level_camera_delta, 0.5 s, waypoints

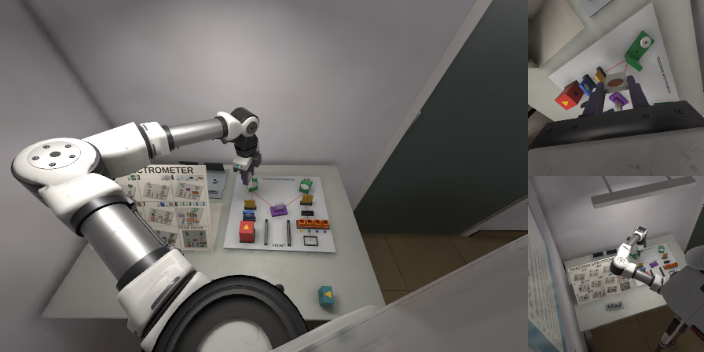R -56 508 454, -1 100 0, 34 0 94, 39. Base. Head -20 48. Camera 655, 0 74 67, 100 0 0

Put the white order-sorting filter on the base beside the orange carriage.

R636501455499593499491 B500500500 E500500
